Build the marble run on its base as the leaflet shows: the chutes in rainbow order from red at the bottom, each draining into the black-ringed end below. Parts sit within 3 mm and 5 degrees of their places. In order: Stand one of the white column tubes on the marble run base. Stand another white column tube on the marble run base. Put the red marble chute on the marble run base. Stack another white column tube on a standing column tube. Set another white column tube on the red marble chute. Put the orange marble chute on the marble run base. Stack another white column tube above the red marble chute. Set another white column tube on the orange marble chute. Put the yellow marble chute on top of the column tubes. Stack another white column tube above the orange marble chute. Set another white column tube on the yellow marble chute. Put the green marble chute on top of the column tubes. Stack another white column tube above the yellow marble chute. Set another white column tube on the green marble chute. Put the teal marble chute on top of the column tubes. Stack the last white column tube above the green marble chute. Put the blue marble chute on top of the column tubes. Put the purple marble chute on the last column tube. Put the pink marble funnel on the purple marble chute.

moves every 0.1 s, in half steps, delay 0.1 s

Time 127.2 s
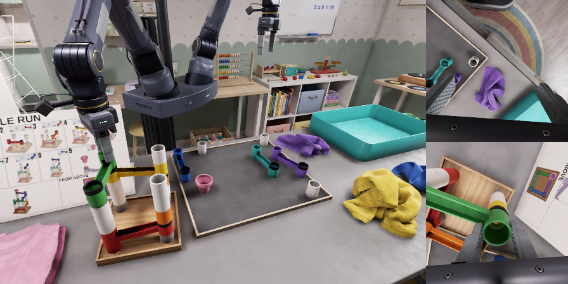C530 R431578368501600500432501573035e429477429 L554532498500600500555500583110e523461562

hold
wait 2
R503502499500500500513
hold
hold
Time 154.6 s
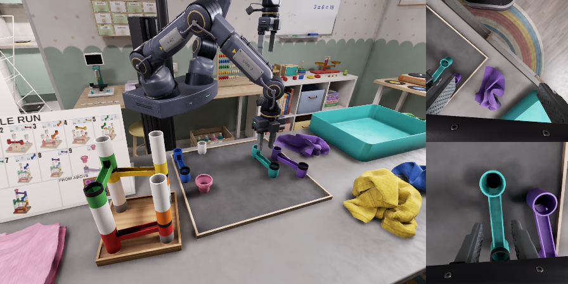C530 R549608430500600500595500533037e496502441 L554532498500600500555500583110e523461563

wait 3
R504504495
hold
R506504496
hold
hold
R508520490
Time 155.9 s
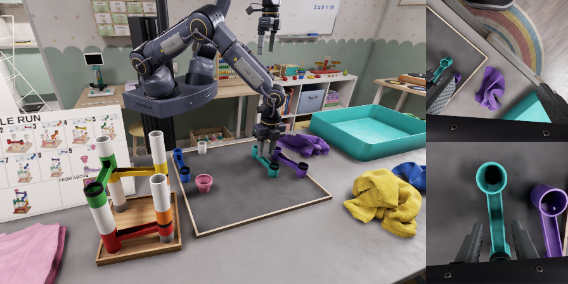C530 R550616427500600500594500533037e498507440 L554532498500600500555500583110e523461563

R505540498
R505528498
R505516498
hold
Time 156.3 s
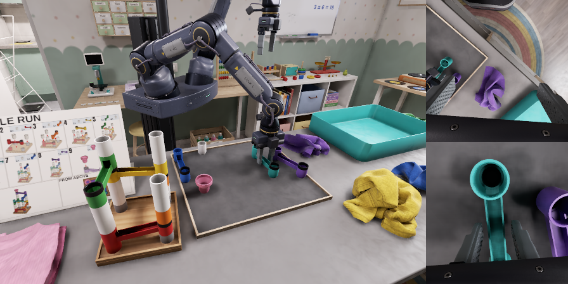C530 R550623427500600500594500533037e500512439 L554532498500600500555500583110e523461563

hold
R505504498500500500479
hold
hold
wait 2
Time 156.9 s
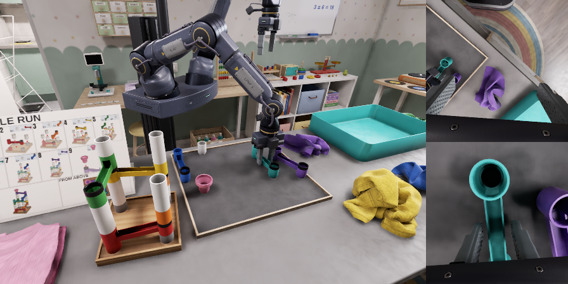C530 R550623427500600500595500533032e500513439 L554532498500600500555500583110e523461563

hold
hold
hold
R506504496500500500495
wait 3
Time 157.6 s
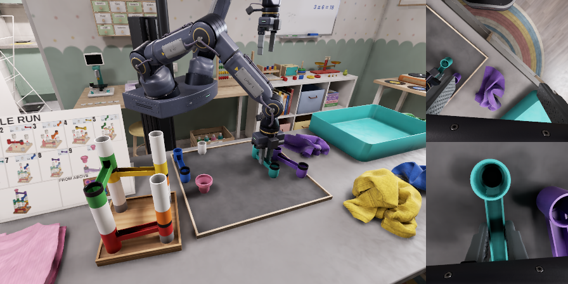C530 R550623427501600500595499533020e500513439 L554532498500600500555500583110e523461563

R503480497
R503452497
R501426490499498502500
R495418477499496502500
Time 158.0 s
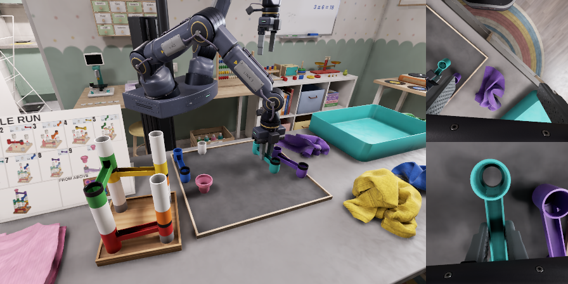C530 R550615427501600500594499533020e498509440 L554532498500600500555500583110e523461563

R481430451500486500500e437426482
R469452425502474501500
R464464411502470501500
R463468408499470502500
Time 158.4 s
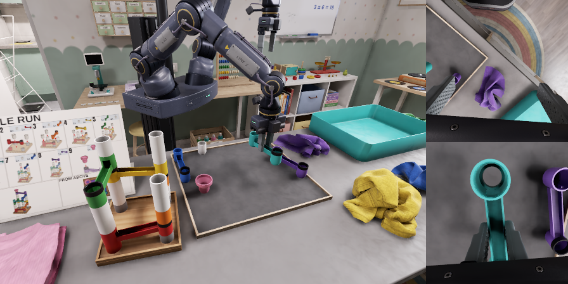C530 R544601415500600500589499545020e490500435 L554532498500600500555500583110e523461563

R461468407499468502500
R461468407500468500500
R460468409500470500500
R458468409500470500500
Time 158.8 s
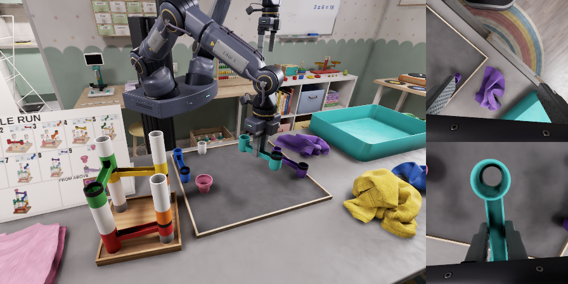C530 R534593395500600500576499565020e480500427 L554532498500600500555500583110e523461563

R454468414500470500500
R447466417497468501500
R440466425497468501500
R433466433500468500500
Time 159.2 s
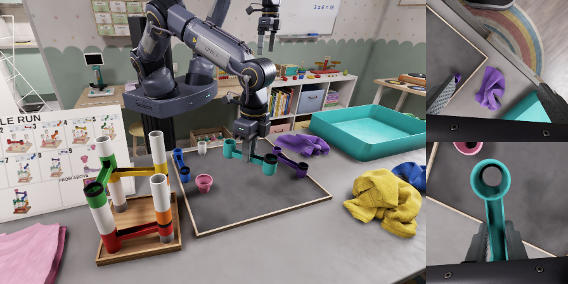C530 R523586378500600500559500581020e472501421 L554532498500600500555500583110e523461563

R424466439500470500500
R421468448500470500500
R417468458499470502500
R412468460499470502500
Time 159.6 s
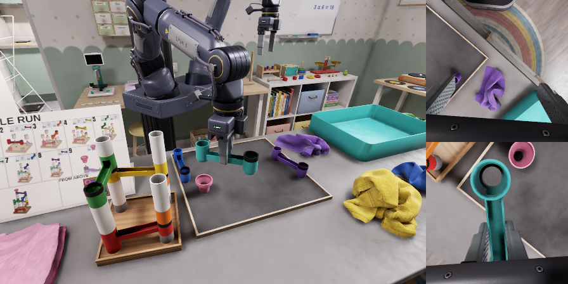C530 R505578366501600500538500592020e460498417 L554532498500600500555500583110e523461563

R411466464502468501500
R411468464502468501500
R412468462499470502500
R412468462499470502500
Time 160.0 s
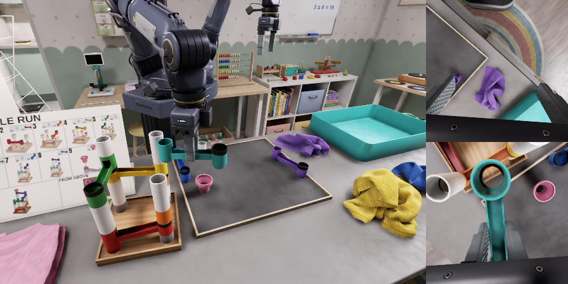C530 R485571358500600500515500599020e448493417 L554532498500600500555500583110e523461563

R411470458500468500500
R413476452500468500500
R423486443500470500500
R427496436500472500500
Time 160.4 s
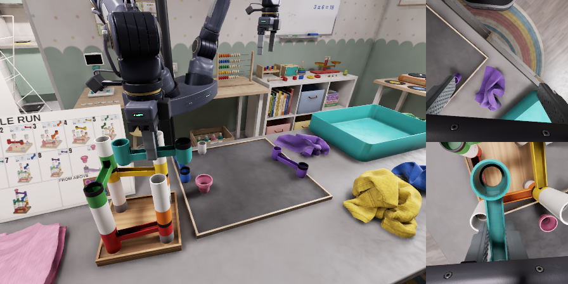C530 R465564349500600500492500600020e438492416 L554532498500600500555500583110e523461562

R447510447500478500500
R469518463499486502500
R490514481
hold
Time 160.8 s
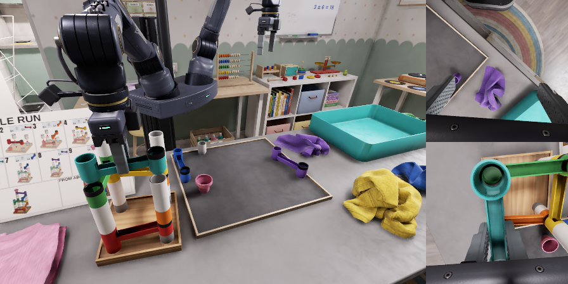C530 R454566340500600500478500598020e436500411 L554532498500600500555500583110e523461562

hold
R502500494
R502504494
R502516494
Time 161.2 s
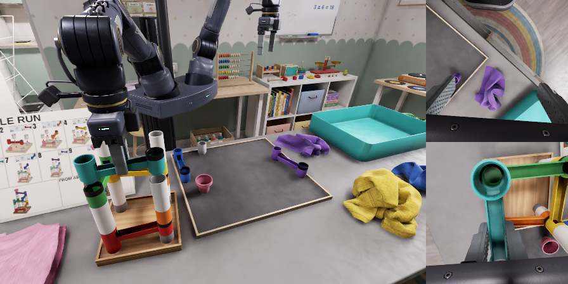C530 R454567340500600500478500598020e436501411 L554532498500600500555500583110e523461563

R502526494
R502526494
R502520494e461476514
R504514495e461474514
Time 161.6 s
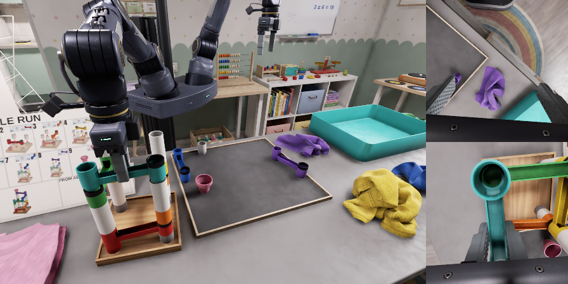C530 R454571340500600500478500598020e436502411 L554532498500600500555500583110e523461563

R504514495e467472516
Re471470517
R502504494501500498500
hold
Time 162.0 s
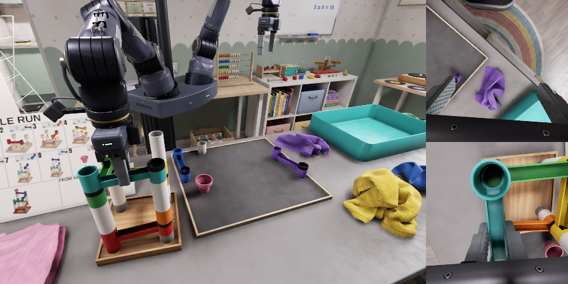C530 R454573340500600500478500598020e434503410 L554532498500600500555500583110e523461562

hold
R504504495500500500515
hold
hold
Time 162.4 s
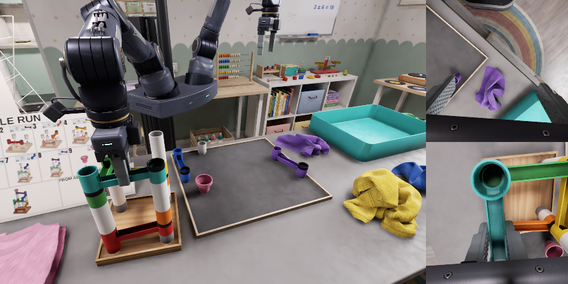C530 R454573340500600500478500598020e434503410 L554532498500600500555500583110e523461562

hold
hold
hold
R503496497
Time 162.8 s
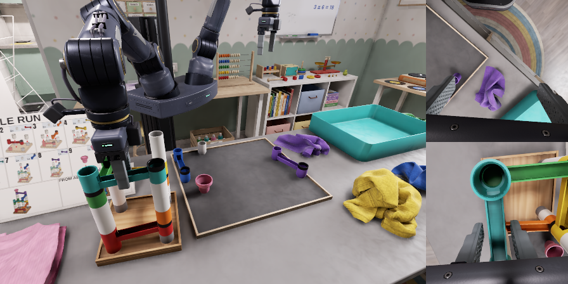C530 R454574340500600500478500598035e434503410 L554532498500600500555500583110e523461562

R502474494
R503448497
R509426512500496500500
R516420533501492498517
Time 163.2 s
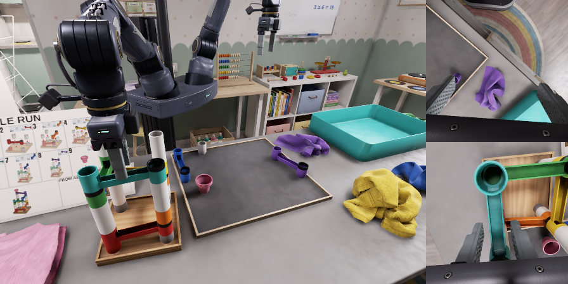C530 R454566341500600500478500598035e435501411 L554532498500600500555500583110e523461562

R525444566501482496500
R533480591502472494500
R536500600504468495500
R539510603504468495500
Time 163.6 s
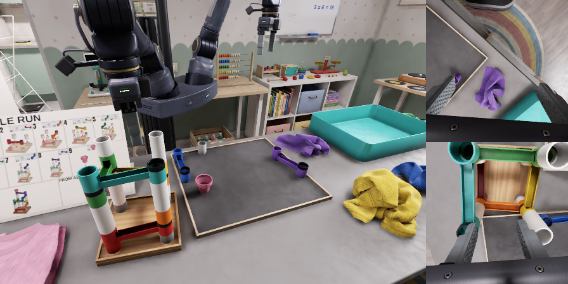C530 R459556357503600501463501593052e430486421 L554532498500600500555500583110e523461562

R538522601504468495500
R536532600506466494500
R535544598506466494500
R533550592506468496500
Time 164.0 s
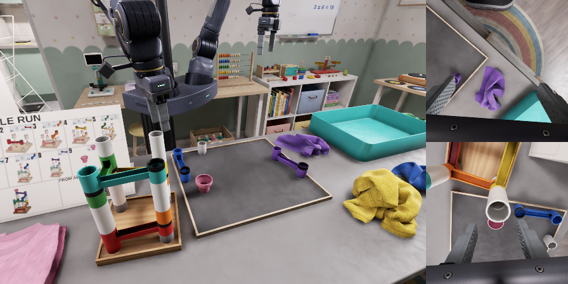C530 R467561380507600505441500580052e425475431 L554532498500600500555500583110e523461562

R532558590506468496500
R532562588506468496500
R531562585506468496500
R532562588506468496500
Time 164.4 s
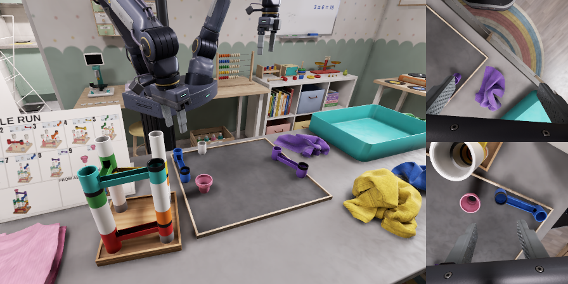C530 R473573400508599510423500564052e425473434 L554532498500600500555500583110e523461562

R532562588506468496500
R530560587506468496500
R532562590508466496500
R530560587508466496500
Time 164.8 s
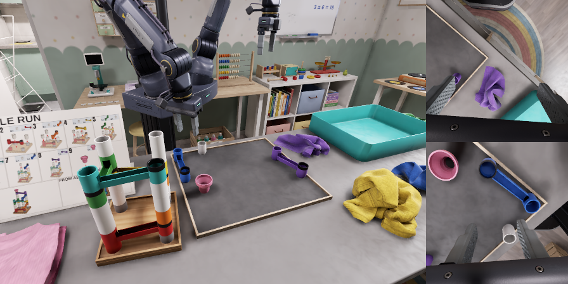C530 R479587420508598516409500542052e428475431 L554532498500600500555500583110e523461562

R531560585507468498500
R530562587507468498500e523518483
R529562585507470498500e530522481
R529560580507470498500
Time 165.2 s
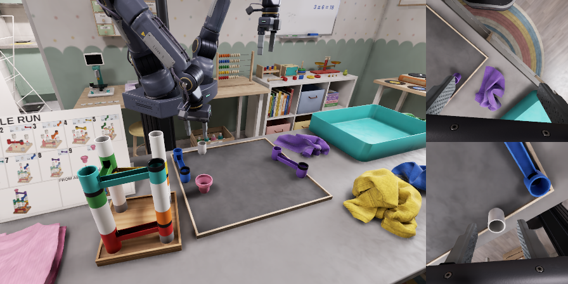C530 R485600439504597523402500519052e437483423 L554532498500600500555500583110e523461562

R520554558504478499500
R511546527503490499500
R507530511
hold
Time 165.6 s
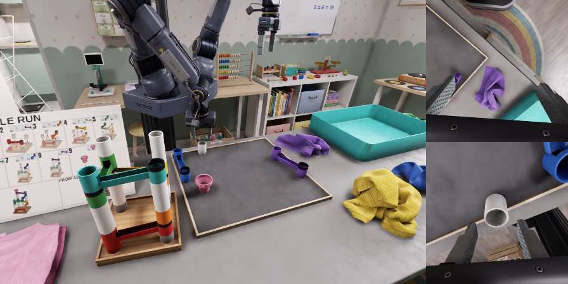C530 R488611450501596526400500505052e448492418 L554532498500600500555500583110e523461562

hold
hold
R501520496
R501540496
R503546497
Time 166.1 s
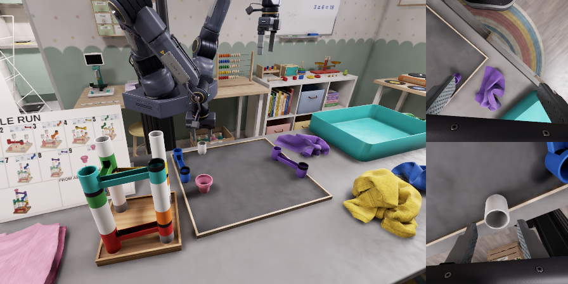C530 R488612450502596526400500505052e450493417 L554532498500600500555500583110e523461562

R504540495
R504526495
R503514497
hold
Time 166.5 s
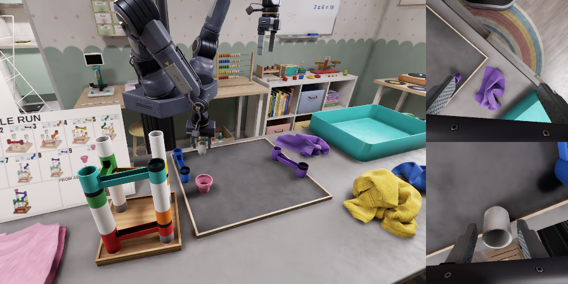C530 R488620450502596527400500505052e454499414 L554532498500600500555500583110e523461562

R503504497
R503504497497500501478
hold
hold
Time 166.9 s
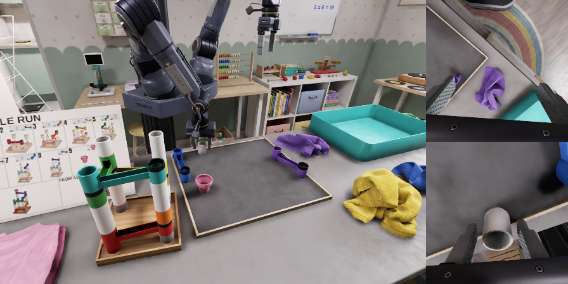C530 R488621450502597526400500506052e455499415 L554532498500600500555500583110e523461562

hold
hold
hold
hold
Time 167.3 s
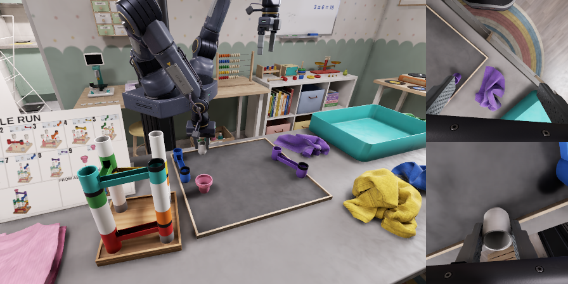C530 R488621450501597526400500506035e455499415 L554532498500600500555500583110e523461562

hold
R503502497500500500494
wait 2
R501476496
R502448494
R498424489
R490410480502502501500
